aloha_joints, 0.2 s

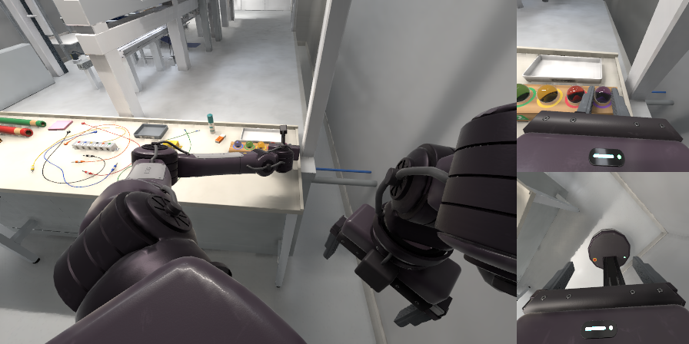R joints 146 6 -106 117 -52 45 -151, 302 54 243, 0 0 -100, 0 -100 0, 110. L joints 30 65 -50 88 5 -55 -91, 631 531 56, 69 59 -42, 66 -75 1, 30. Torso joints 730. Camera 107 66 585, 46 55 -70, 77 -64 0
[0.525, 1.130, -0.875, 1.530, 0.084, -0.954, -1.594, 0.28, 2.551, 0.102, -1.845, 2.048, -0.905, 0.777, -2.632, 1.00, 0.730]

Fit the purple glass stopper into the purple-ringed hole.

[0.526, 1.127, -0.876, 1.524, 0.085, -0.951, -1.595, 0.41, 2.550, 0.101, -1.847, 2.045, -0.905, 0.778, -2.634, 1.00, 0.730]
